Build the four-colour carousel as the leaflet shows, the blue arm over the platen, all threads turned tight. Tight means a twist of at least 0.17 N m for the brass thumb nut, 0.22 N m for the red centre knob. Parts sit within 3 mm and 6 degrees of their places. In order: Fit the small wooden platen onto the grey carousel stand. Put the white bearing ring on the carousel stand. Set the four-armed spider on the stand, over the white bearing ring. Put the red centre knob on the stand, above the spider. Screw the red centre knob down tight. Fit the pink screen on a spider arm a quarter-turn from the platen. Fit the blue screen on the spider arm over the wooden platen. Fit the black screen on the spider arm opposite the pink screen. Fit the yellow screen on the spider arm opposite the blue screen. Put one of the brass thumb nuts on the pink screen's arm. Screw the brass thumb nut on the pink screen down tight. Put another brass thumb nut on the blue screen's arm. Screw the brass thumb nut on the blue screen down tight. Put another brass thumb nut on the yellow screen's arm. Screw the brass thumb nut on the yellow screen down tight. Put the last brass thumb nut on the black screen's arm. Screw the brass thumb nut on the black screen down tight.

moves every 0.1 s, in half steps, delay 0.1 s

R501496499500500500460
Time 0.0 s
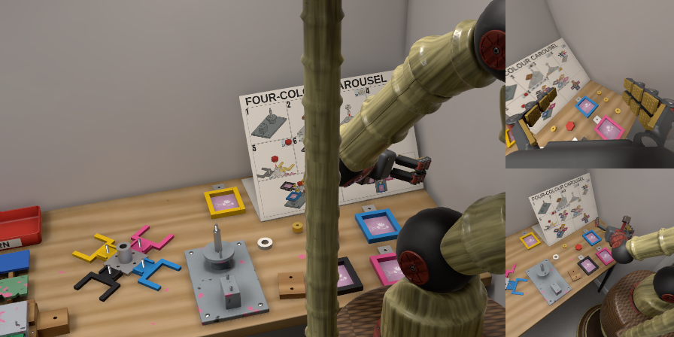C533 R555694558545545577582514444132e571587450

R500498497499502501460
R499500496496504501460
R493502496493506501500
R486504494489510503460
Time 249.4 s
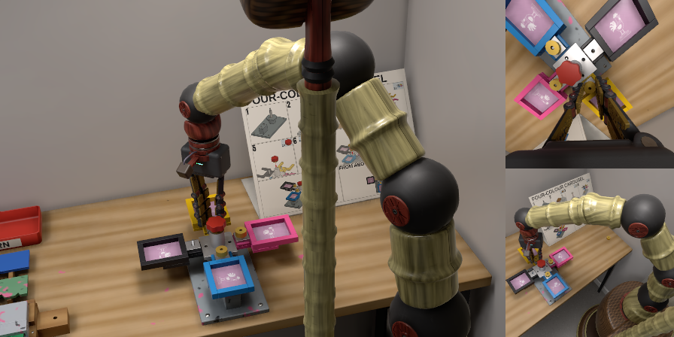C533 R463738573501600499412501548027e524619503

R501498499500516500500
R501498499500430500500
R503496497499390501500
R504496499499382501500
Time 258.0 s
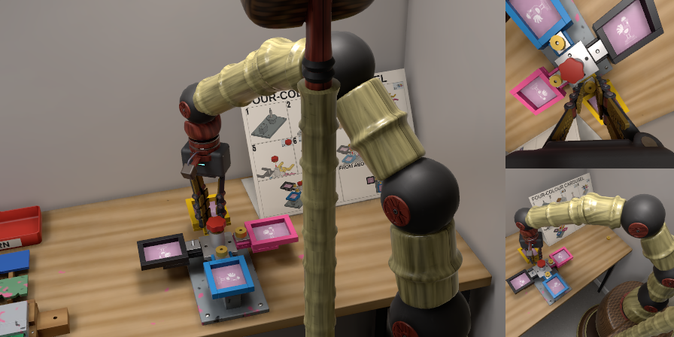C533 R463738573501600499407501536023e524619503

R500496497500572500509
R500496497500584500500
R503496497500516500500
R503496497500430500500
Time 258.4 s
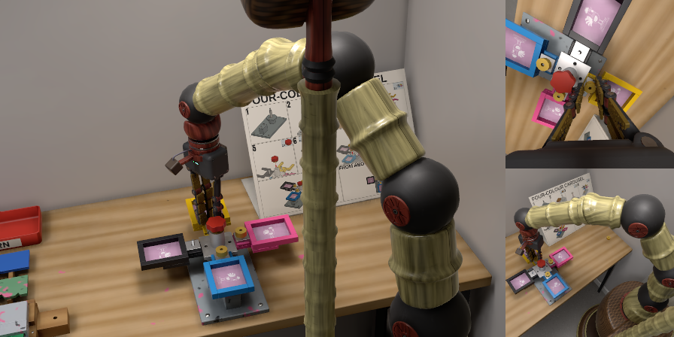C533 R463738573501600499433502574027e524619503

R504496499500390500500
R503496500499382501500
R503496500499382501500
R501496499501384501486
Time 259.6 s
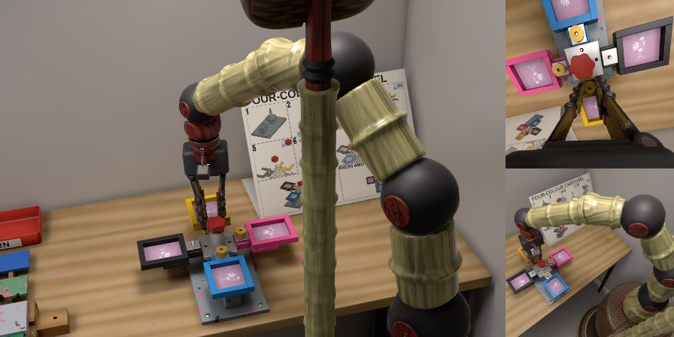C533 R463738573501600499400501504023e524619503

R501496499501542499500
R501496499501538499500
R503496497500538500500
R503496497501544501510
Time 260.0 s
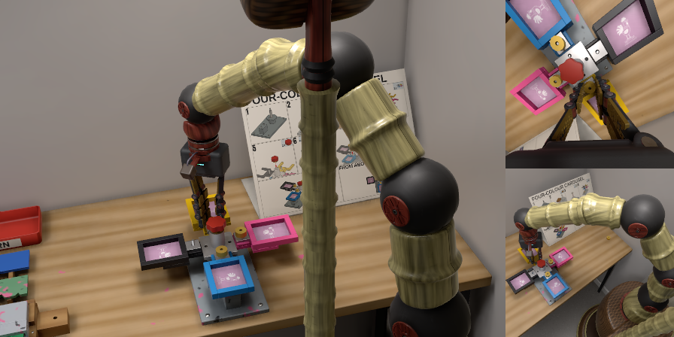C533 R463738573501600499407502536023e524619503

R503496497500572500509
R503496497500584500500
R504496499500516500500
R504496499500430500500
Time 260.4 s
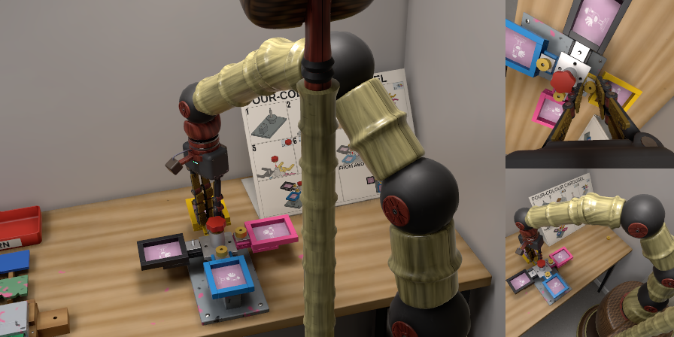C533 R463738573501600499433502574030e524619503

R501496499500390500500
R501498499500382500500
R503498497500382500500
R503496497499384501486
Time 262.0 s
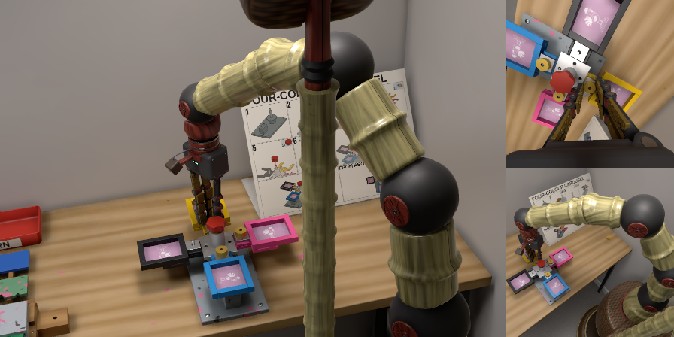C533 R463738573501600499433502574027e524619503

R503496497500390500500
R503496497500382500500
R504496499499382501500
R503496500499382501486
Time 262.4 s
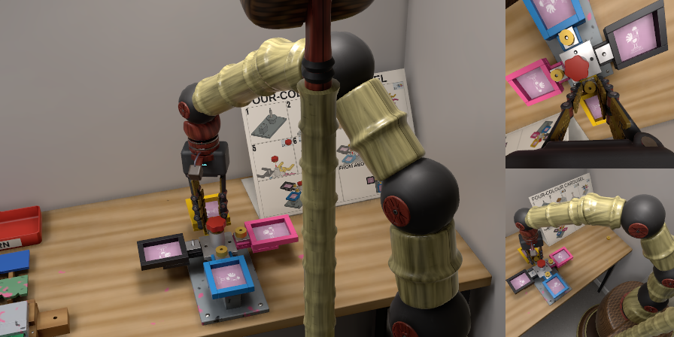C533 R463738573501600499400501503032e524619503

R503496500501384501500
R501498499501392501500
R500496497500432500500
R500496497500476500500
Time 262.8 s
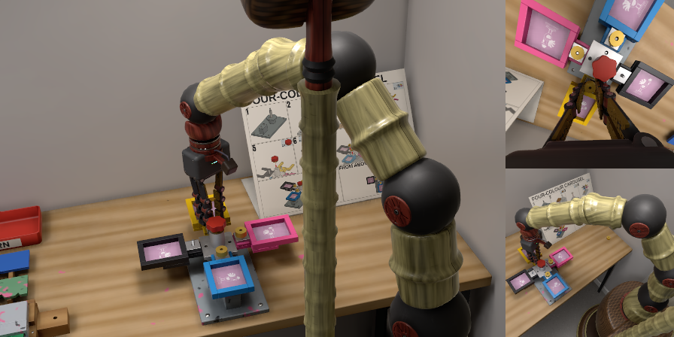C533 R463738573501600500429500429023e524619503

R500496497500496500494
hold
R501496496500510500500
R501496496500550500500
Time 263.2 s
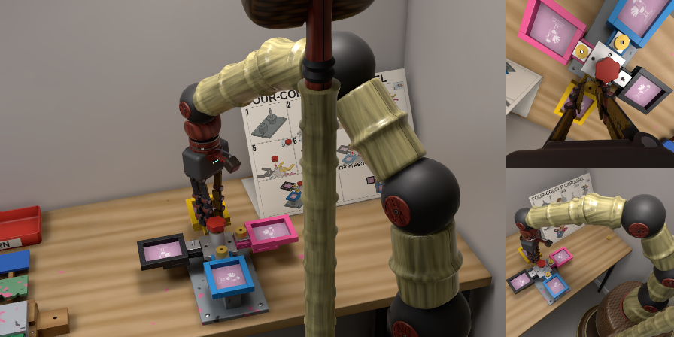C533 R463738573501600500432501426023e524619503

R501496496500594500500
R501496496500616500500
R501496496500620500500
R501496496500620500500
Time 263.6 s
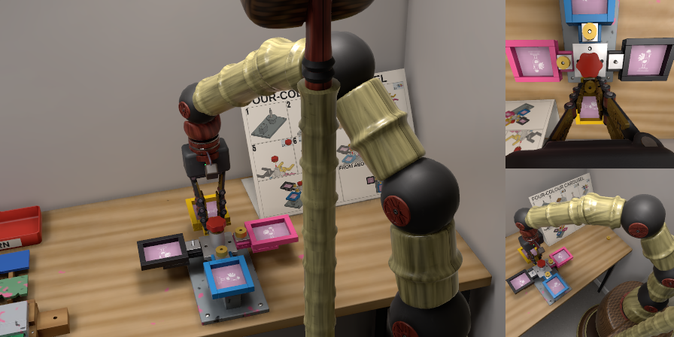C533 R463738573501600499401501486023e524619503

R500496497500620500510
R500496497500620500509
R500496497500604500500
R503496497500522500500
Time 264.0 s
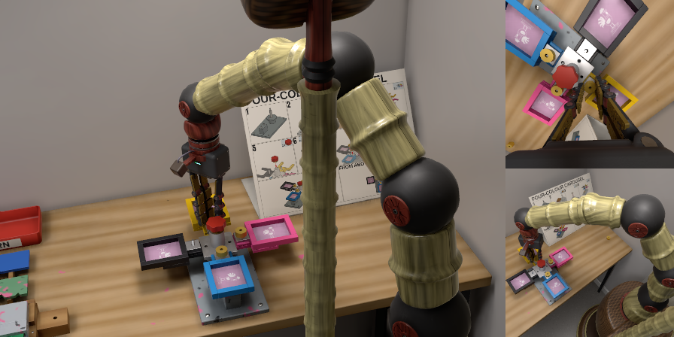C533 R463738573501600499426502567023e524619503

R503496497501432501500
R503496497501392501500
R504496499500384500500
R503496500500382500500
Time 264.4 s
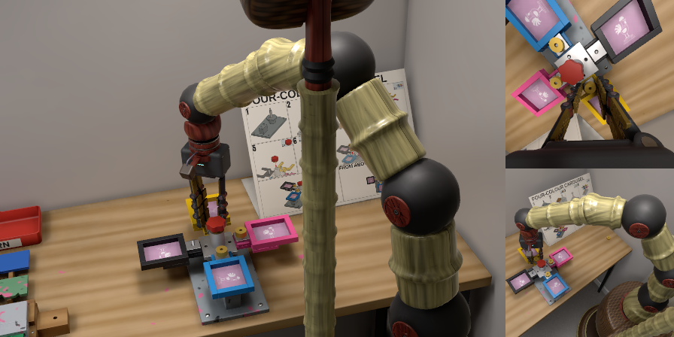C533 R463738572501600499403501525032e524619503

R501498501499382501486
R501498499499382501500
R501496499500400500500
R503496497500482500500
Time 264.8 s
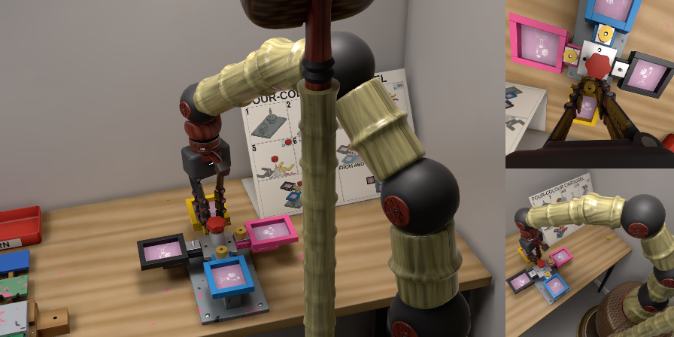C533 R463738573501600499419500442023e524619503

R503496497500570500500
R503496497501610499494
R503496497501616499500
R503496497500616500500
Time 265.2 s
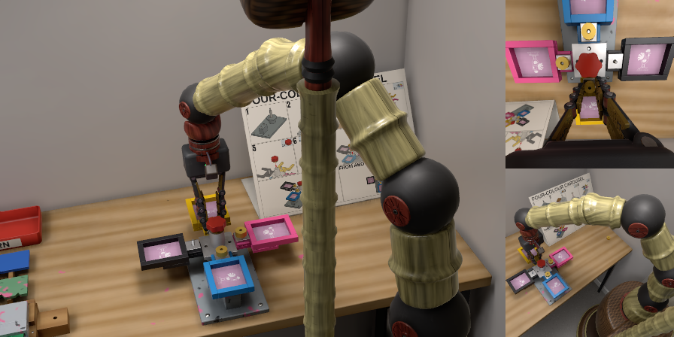C533 R463738573501600499401501487023e524619503

R503496497500612500510
R503496497500586500509
R503496497500556500500
R503496497500542500500
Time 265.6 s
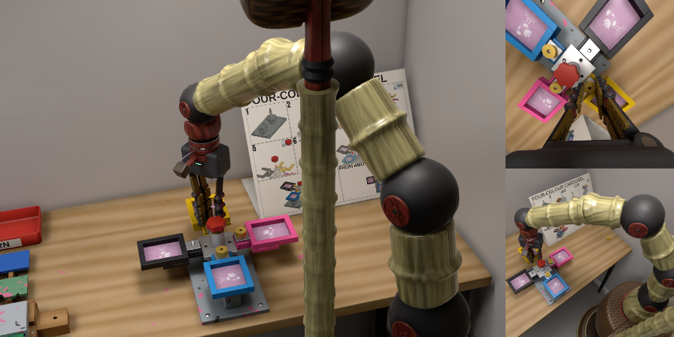C533 R463738573501600499417501556023e524619503

R503494497500538500500
R503496497501538499500
R501496499500528500500
R501498499500472500500
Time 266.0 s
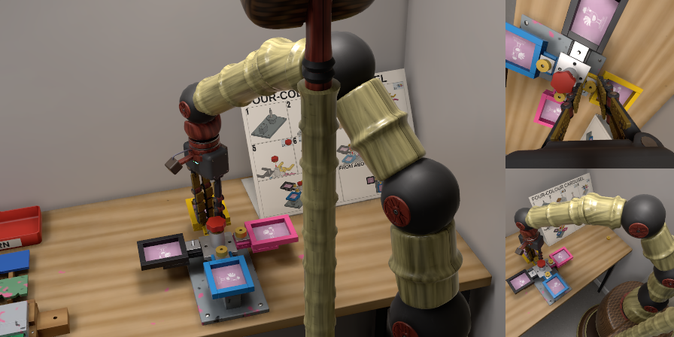C533 R463738573501600499436501577032e524619503

R501496499500414500500
R503496497500388500500
R503496497499382501500
R504496499499382501500
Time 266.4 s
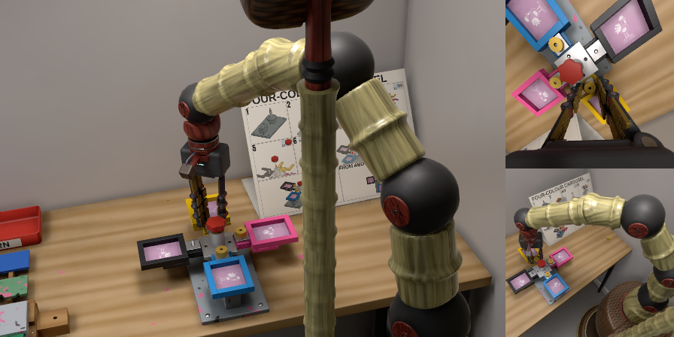C533 R463738573501600499403501525032e524619503

R503496500500382500486
R503496500501382501500
R501498499499400501500
R503496497500482500500
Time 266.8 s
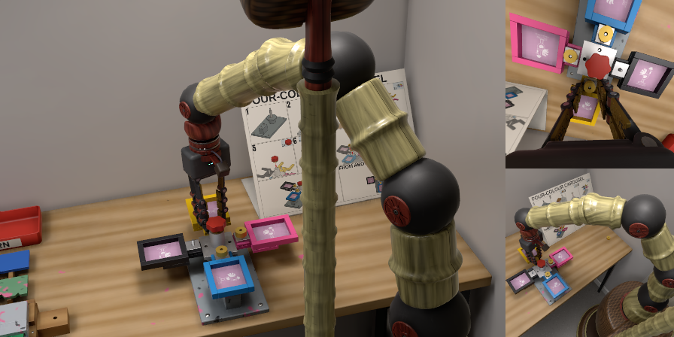C533 R463738573501600499419500442032e524619503

R501496499501570499500
R501496499500610500500
R501496496500616500500
R501496496500618500500
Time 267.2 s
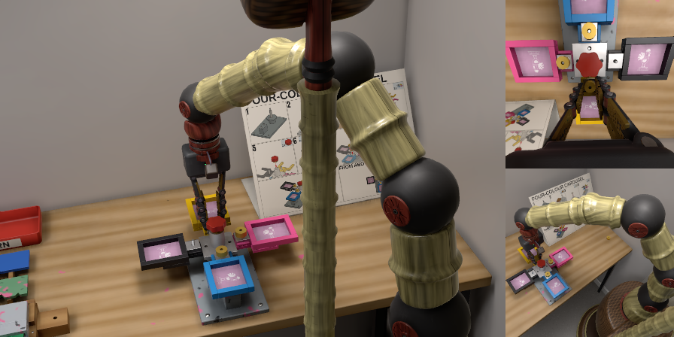C533 R463738573501600499401501487023e524619503

R501496496500618500509
R501496496500618500500
R500496497500602500500
R500496497500518500500
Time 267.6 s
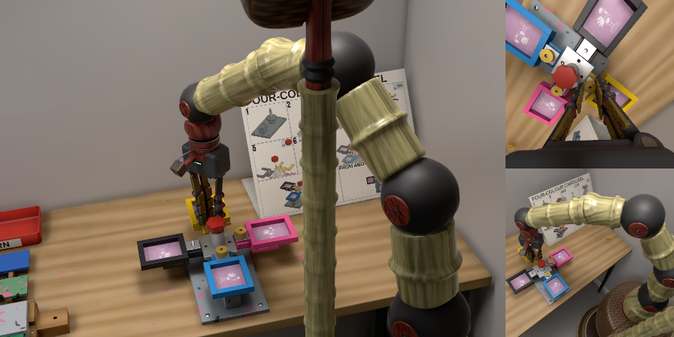C533 R463738573501600499426501568023e524619503

R501496496500430500500
R503496497500390500500
R504496499500382500500
R503498500499382501500
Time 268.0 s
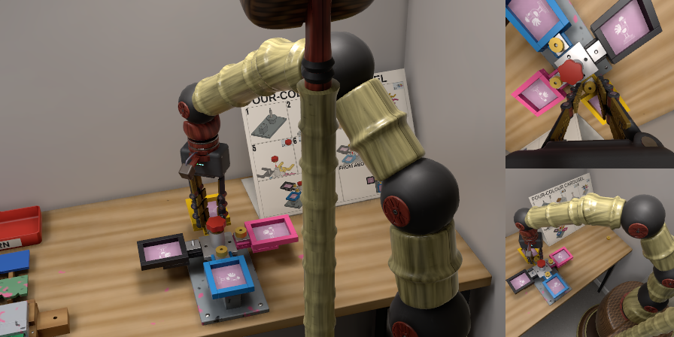C533 R463738573501600499403501525032e524619503

R503498500499382501486
R503496500500384503500
R503496497501400501500
R503496497500482500500
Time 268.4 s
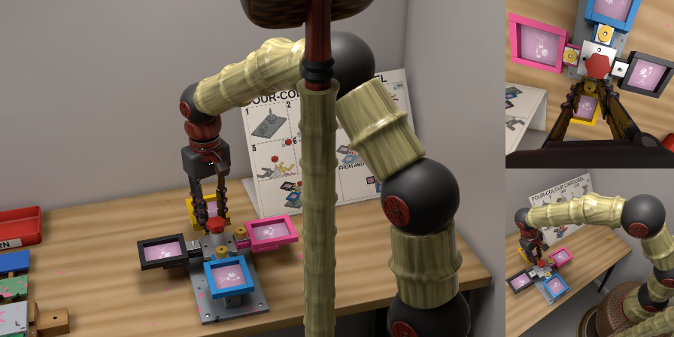C533 R463738573500600499419500442031e524619503

R501496499500568500500
R500496497500610500500
R501496496501618499500
R501496496501618499494
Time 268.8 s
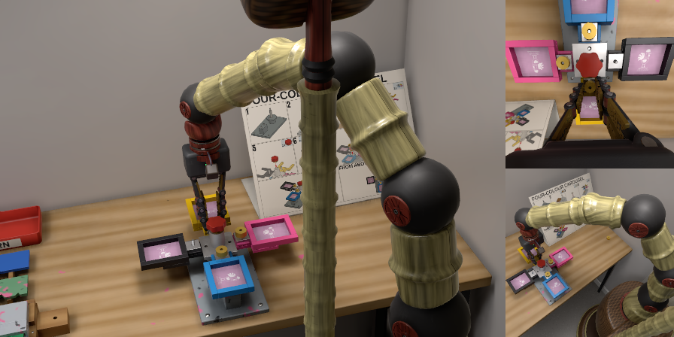C533 R463738573501600499401501487023e524619503

R501496496500618500510
R500496497500618500509
R501496499500602500500
R503496497500518500500
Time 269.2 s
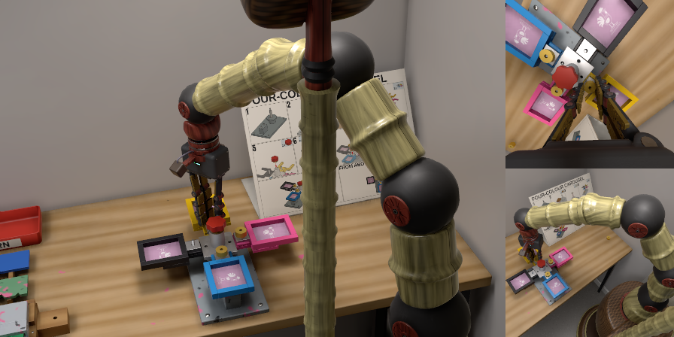C533 R463738573501600499426502568023e524619503

R503496497499430501500
R503496497499390501500
R503496500501382501500
R503496500501382501500
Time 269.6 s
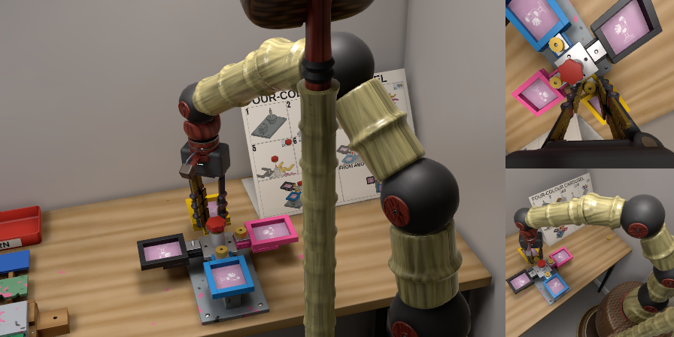C533 R463738573501600499403501525032e524619503

R503496497500384500486
R501496499500384500500
R503496500499398501500
R503496500500480500500
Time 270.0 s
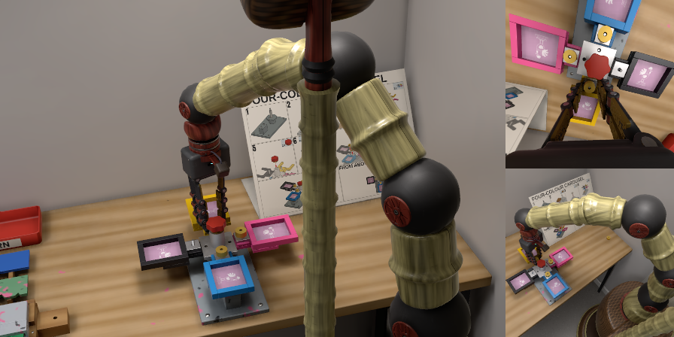C533 R463738573501600500419500442032e524619503

R503498497500570500500
R501498496500610500500
R503496497500618500500
R503496497501618499500
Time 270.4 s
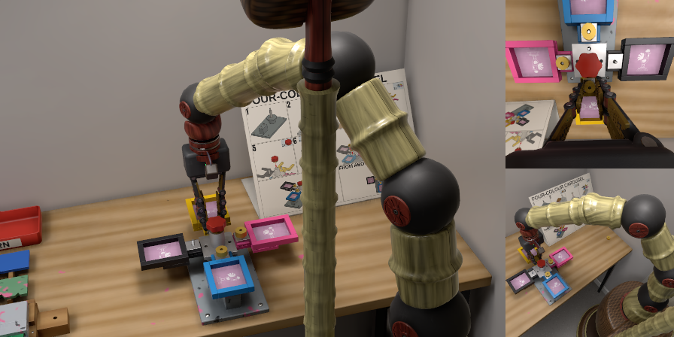C533 R463738573501600499401501487023e524619503

R503496497501612499508
R501496496500584500500
R501496496500554500500
R501496499500542500500
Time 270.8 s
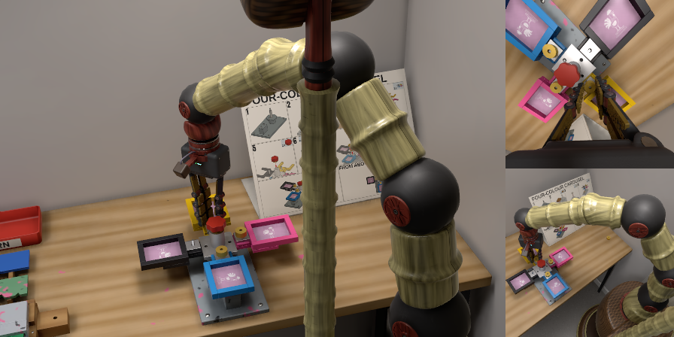C533 R463738573501600499417501555023e524619503

R503496497500540500500
R503496497500538500500
R501496499500528500500
R501498499499472501500
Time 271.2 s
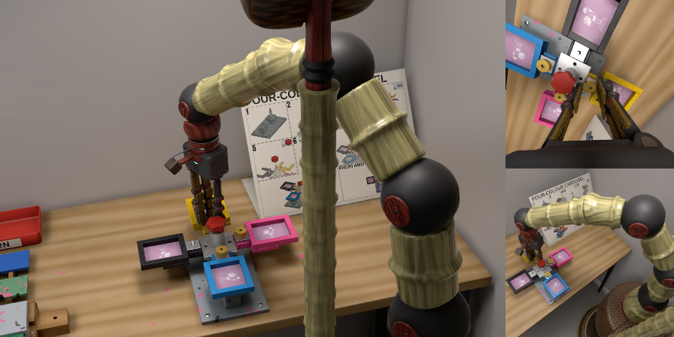C533 R463738573501600499436502577032e524619503

R501498499499414501500
R504496499501388501500
R504496499501382501500
R503496497500382500500
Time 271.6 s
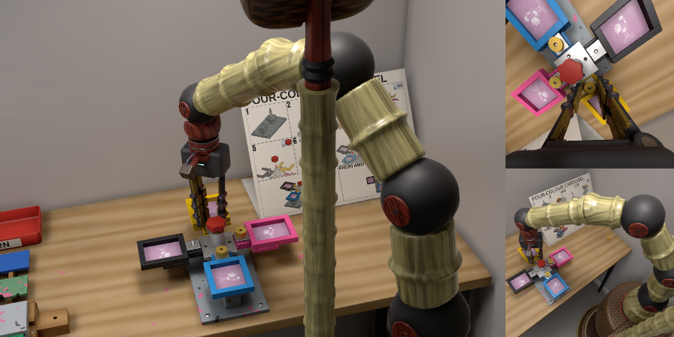C533 R463738573501600499403501525032e524619503

R501496499500382500486
R503496500499382501500
R503496500499392501500
R501496499500434500500
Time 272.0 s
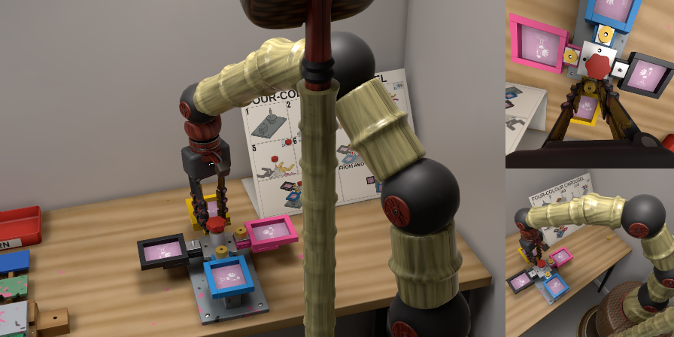C533 R463738573501600499419500441032e524619503

R501496499500476500500
hold
hold
hold
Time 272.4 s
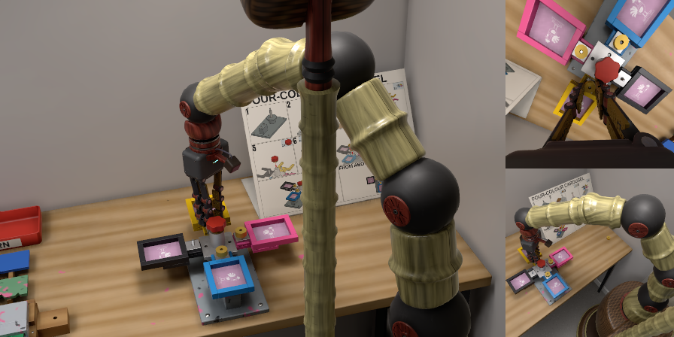C533 R463738573501600499433500426023e524619503

R503496497501500501494
hold
hold
R503496497500550500500
R503496497500600497500
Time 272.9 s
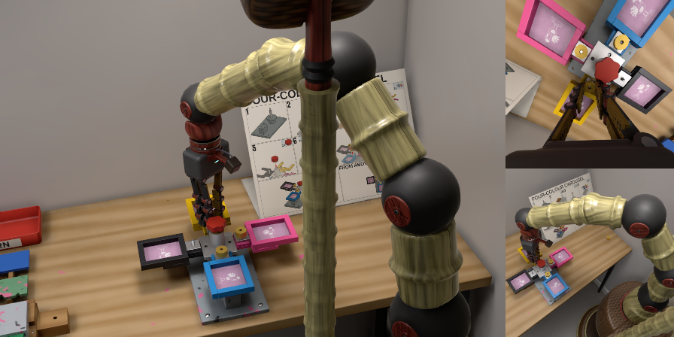C533 R463738573500600500433500426023e525619503

R501496499500486500500
hold
hold
hold
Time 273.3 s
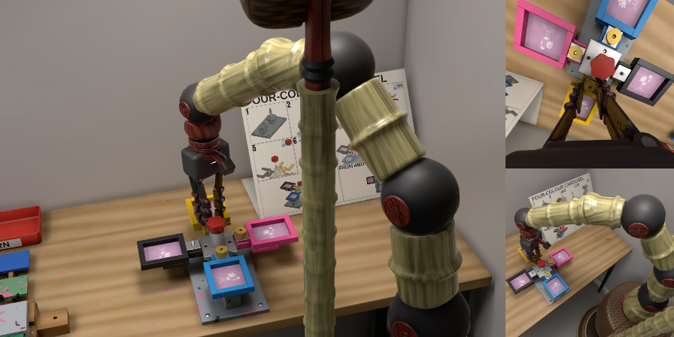C533 R463738573501600500425500434023e524619503

hold
R504496496500498500490
hold
hold
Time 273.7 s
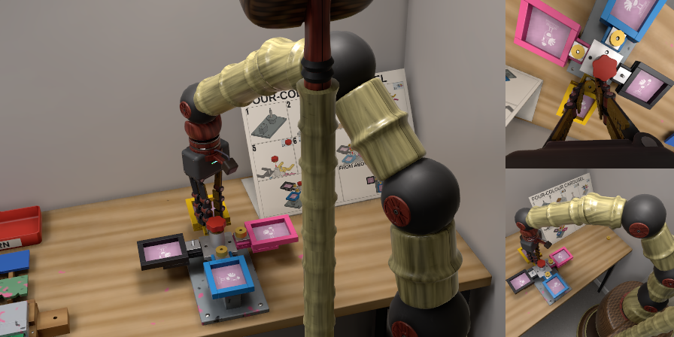C533 R463738573500600500427500432023e525619503

hold
hold
hold
R506496494499512499500
R506496494497524500500
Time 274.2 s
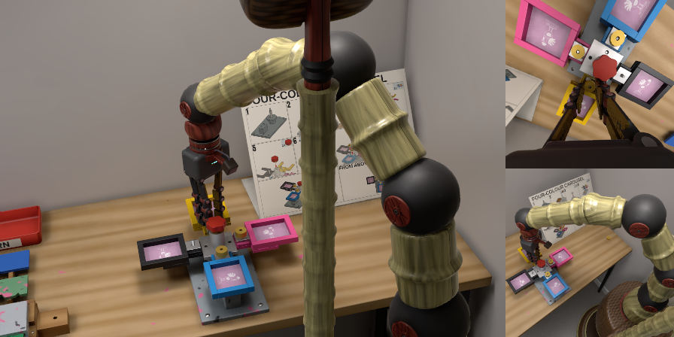C533 R463738573500600500426500433022e525619503

R506496494497528500500
R506496494499528499500
R504498496499522499500
R503498494500516500500
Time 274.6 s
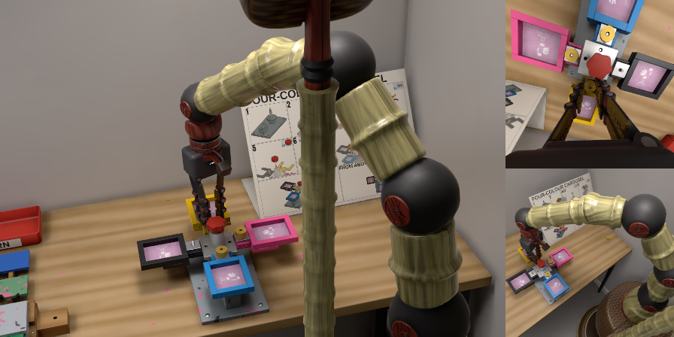C533 R463738573500600499414500449023e525619503

R503498494500512500500
R503498494499510499500
R504498496497510500500
R504498496499510501500
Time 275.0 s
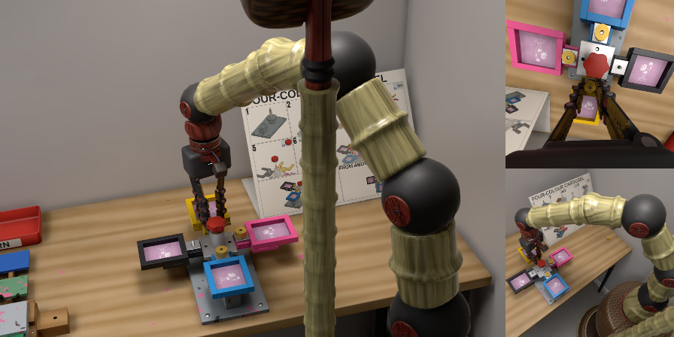C533 R463738573501600499410500457023e524619503

R503498494500518500500
R503498494499526499500
R501498496499530499500
R503496497500530500500
